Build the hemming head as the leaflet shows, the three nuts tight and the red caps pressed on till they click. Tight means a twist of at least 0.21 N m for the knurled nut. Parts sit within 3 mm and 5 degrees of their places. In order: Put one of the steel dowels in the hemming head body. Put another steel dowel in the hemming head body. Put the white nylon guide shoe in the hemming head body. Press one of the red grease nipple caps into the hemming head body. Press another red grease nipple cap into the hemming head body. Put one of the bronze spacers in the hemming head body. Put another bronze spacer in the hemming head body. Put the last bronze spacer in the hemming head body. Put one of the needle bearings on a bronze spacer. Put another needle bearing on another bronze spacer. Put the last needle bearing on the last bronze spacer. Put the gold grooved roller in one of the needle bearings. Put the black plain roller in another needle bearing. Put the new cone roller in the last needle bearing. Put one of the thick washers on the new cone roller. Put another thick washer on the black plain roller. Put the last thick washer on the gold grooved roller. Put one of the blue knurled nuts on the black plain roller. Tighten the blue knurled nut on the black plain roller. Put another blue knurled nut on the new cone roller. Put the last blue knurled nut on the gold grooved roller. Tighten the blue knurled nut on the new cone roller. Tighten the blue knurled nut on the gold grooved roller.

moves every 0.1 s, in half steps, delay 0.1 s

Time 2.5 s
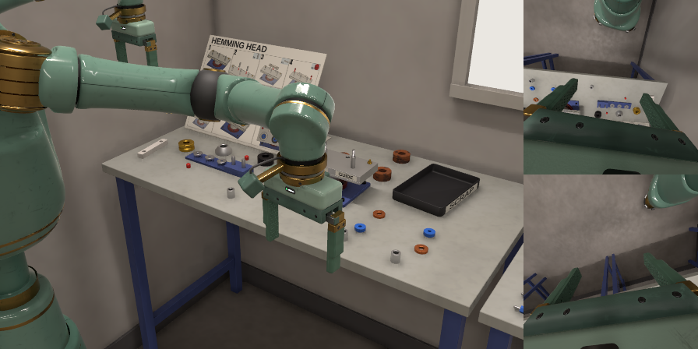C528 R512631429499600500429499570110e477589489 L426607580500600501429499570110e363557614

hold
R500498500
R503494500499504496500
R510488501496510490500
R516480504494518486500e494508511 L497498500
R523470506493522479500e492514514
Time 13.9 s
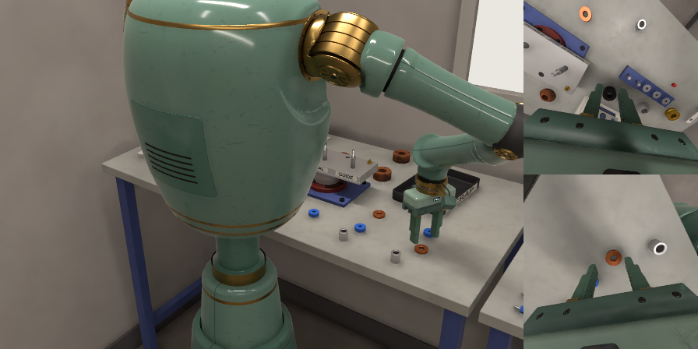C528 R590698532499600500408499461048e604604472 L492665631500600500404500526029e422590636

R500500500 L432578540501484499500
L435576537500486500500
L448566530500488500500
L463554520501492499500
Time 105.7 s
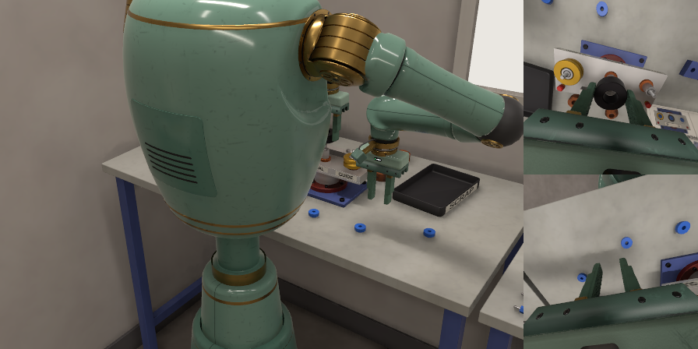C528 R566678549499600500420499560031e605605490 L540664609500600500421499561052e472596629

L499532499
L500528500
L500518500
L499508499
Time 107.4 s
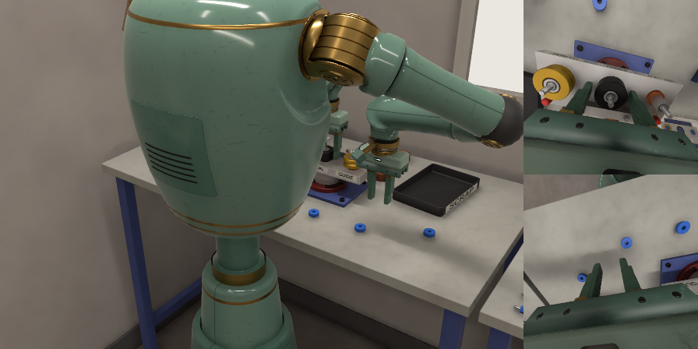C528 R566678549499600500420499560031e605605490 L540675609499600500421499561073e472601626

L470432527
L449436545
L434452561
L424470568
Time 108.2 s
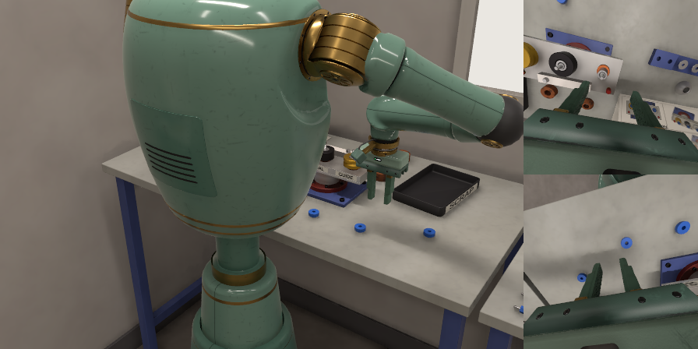C528 R566678549499600500420499560031e605605490 L515658631500600500421500561073e442590638

L427536565
L429546562
L429552562
L429552562
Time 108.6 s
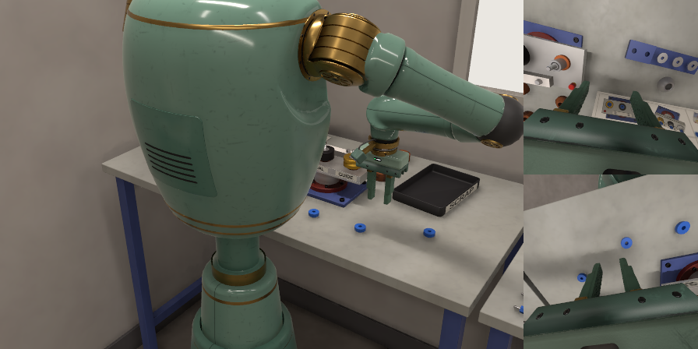C528 R566678549499600500420499560031e605605490 L499667644500600500421500561073e429593636

L429550562
L429550562503500500500
L431550561
L431550561
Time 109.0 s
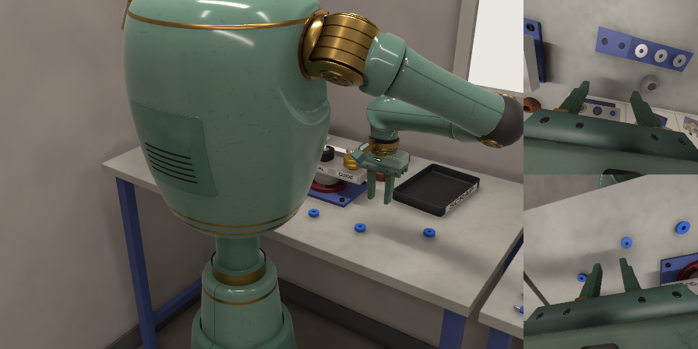C528 R566678549499600500420499560031e605605490 L483678658499600500421499561073e421596634

L431552561
L434550561
L445546550
L460542534
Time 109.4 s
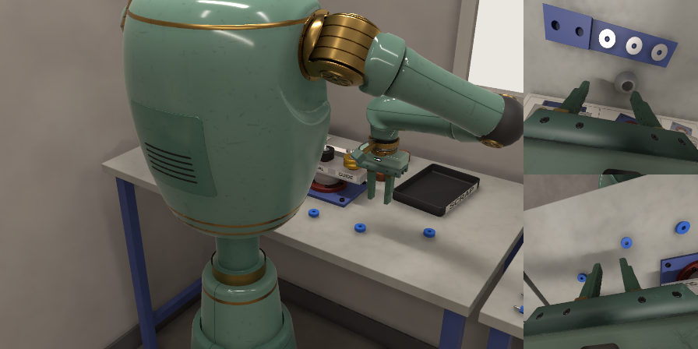C528 R566678549499600500420499560031e605605490 L468689671499600500421499561073e419600632

L480526517
hold
hold
hold
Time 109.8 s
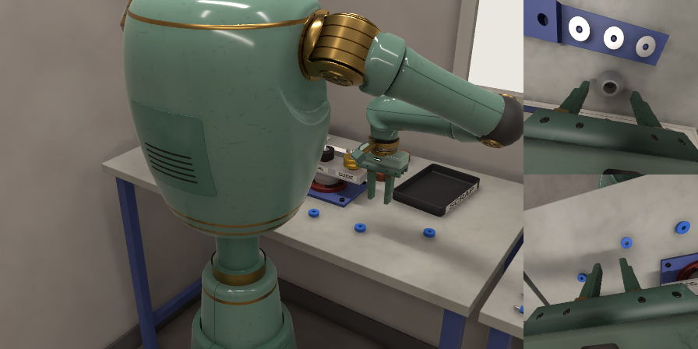C528 R566678549499600500420499560031e605605490 L464694674500600500421499561073e420602631

hold
L501514501
L501528501
L501534499
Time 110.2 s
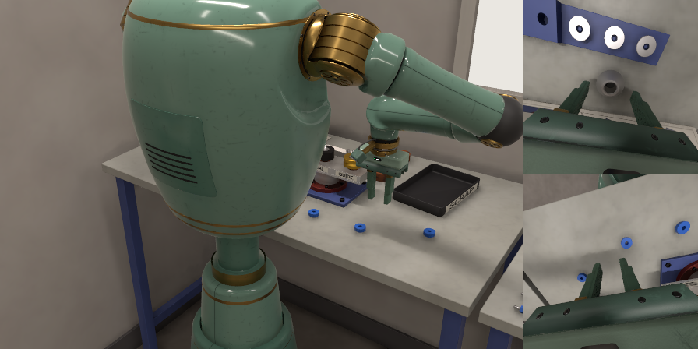C528 R566678549499600500420499560031e605605490 L465695674499600501421499561073e420602631

L500532500
L501522499
L500510500
hold
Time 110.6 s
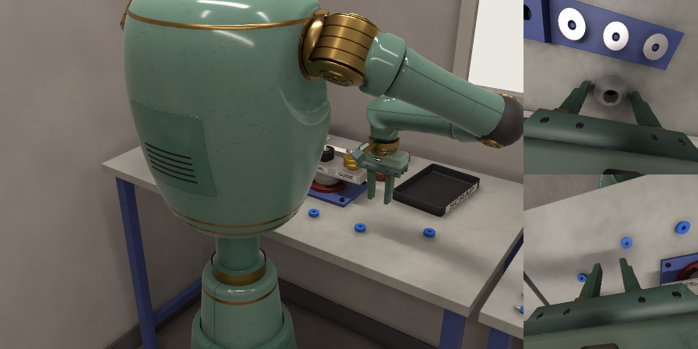C528 R566678549499600500420499560031e605605490 L465702674499600501421499561073e424607630

hold
L499500499500500500460
L499500499500500500460
L500498500500500500460
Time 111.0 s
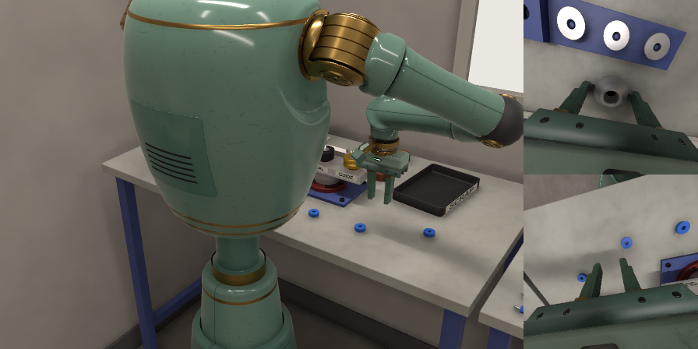C528 R566678549499600500420499560031e605605490 L465702674499600501421499561056e424607630

L500498500500500500490
L503494497500500500490
L513476487500500500490
L527456476
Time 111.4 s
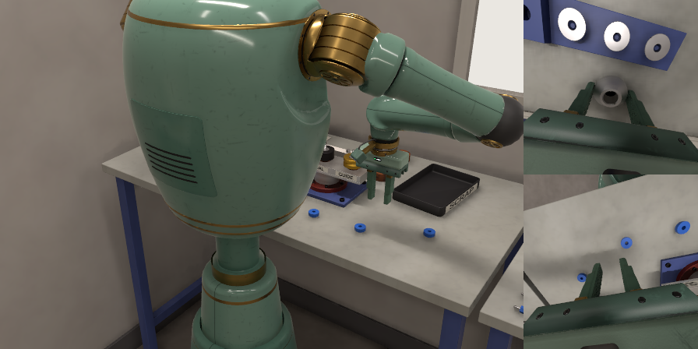C528 R566678549499600500420499560031e605605490 L465702674499600501421499561056e424607630

L542446460
L556442446e494470511
L565442440e504472513
L563444439
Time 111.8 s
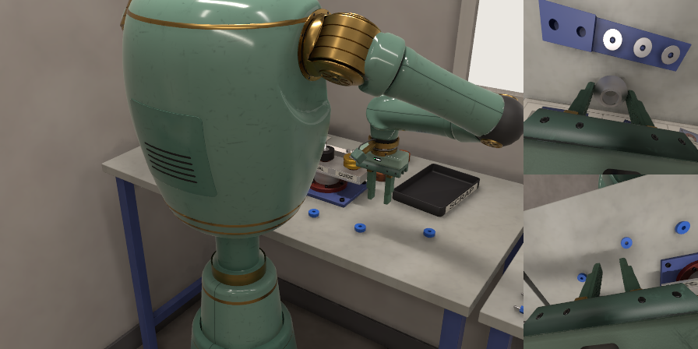C528 R566678549499600500420499560031e605605490 L477689663499600501421499561056e421600632

L563446439
L565444440
L566444439
L565444438
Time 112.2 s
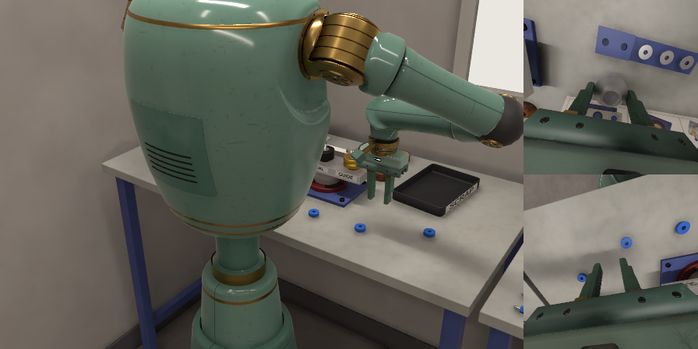C528 R566678549499600500420499560031e605605490 L489679652499600501421499561056e424598634

L565444438
L563446439
L563446439
L566448439
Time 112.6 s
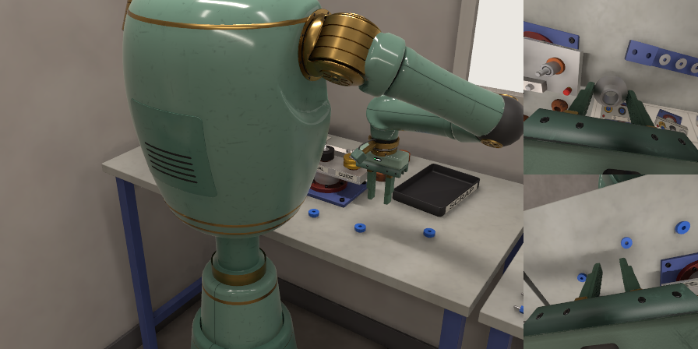C528 R566678549499600500420499560031e605605490 L504668639499600501421499561056e433595636

L568460438
L566478436
L555500445
L542514460
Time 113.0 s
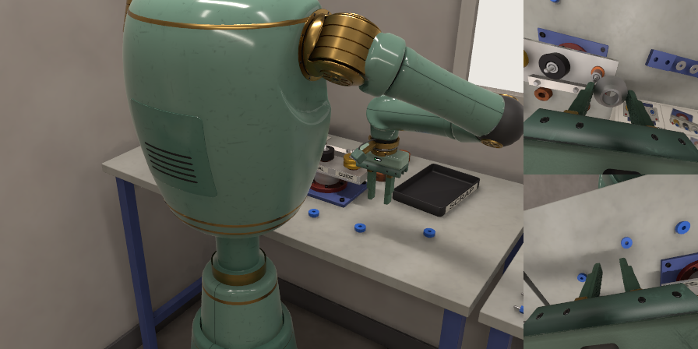C528 R566678549499600500420499560031e605605490 L520662625499600501421499561056e450593636

L523514477
hold
hold
hold
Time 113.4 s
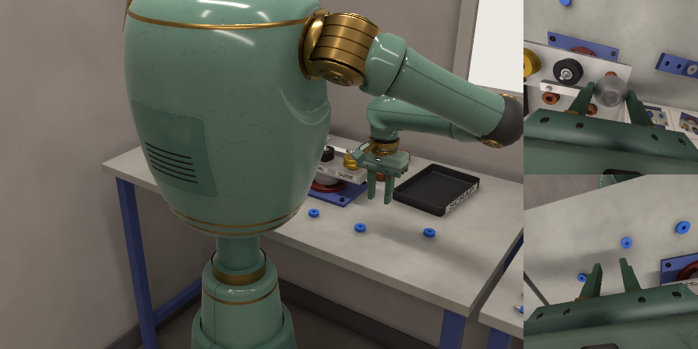C528 R566678549499600500420499560031e605605490 L523664622499600501421499561056e453595635

hold
L500504500
L500514500
L500526500
L499534499
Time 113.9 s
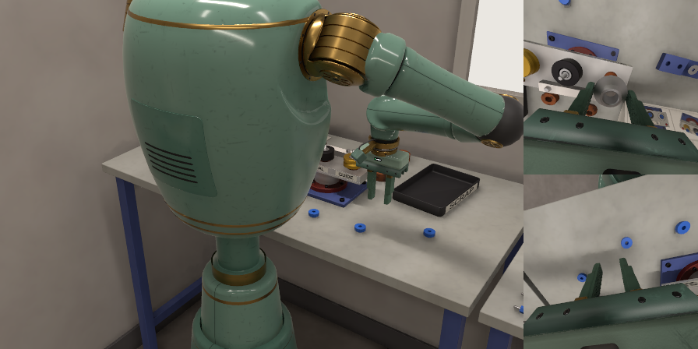C528 R566678549499600500420499560031e605605490 L523666623499600501421499561056e454597635

L499530499
L499518499
L499508501
hold
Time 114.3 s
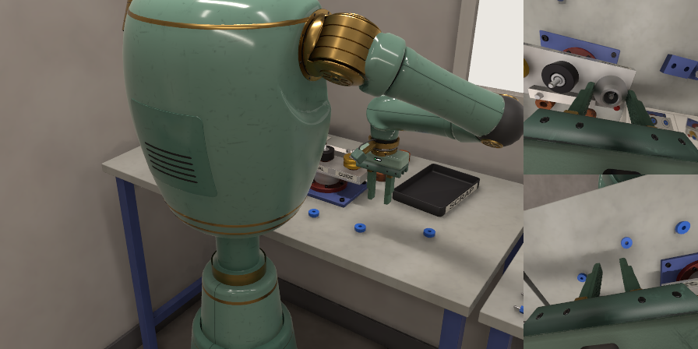C528 R566678549499600500420499560031e605605490 L523672623499600501421499561056e454600633

hold
hold
L499512499
L499528499
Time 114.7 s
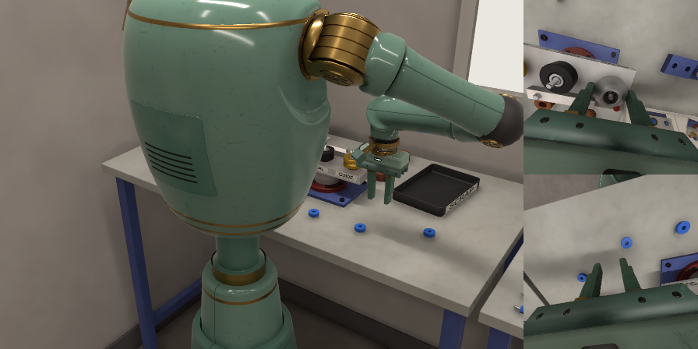C528 R566678549499600500420499560031e605605490 L523673623499600501421499561056e454600633

L499526499
L500512500500500500514
L501504499500500500510
hold
